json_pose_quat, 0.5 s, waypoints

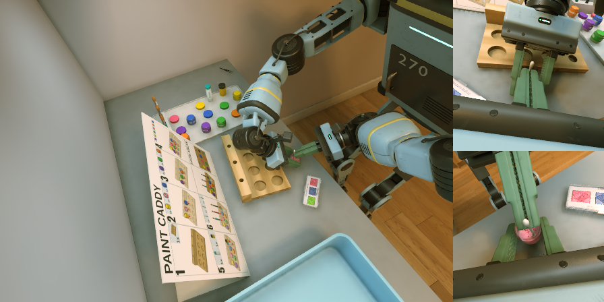R 469 -55 20, -71 27 -65, 36 93 -1, 35. L 469 -48 58, 84 -31 -44, -35 -94 0, 1. Base. Camera 818 270 683, -19 -56 -80, -90 43 -8
{"right": {"position": [0.469, -0.055, 0.020], "rotation": [0.412, -0.168, -0.892, -0.074], "gripper": 0.035}, "left": {"position": [0.469, -0.048, 0.058], "rotation": [0.092, 0.835, -0.152, 0.521], "gripper": 0.001}, "base": [0.000, 0.000, 0.000]}

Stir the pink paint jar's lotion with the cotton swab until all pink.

{"right": {"position": [0.468, -0.055, 0.020], "rotation": [0.412, -0.169, -0.892, -0.073], "gripper": 0.031}, "left": {"position": [0.466, -0.059, 0.059], "rotation": [0.093, 0.835, -0.152, 0.521], "gripper": 0.000}}
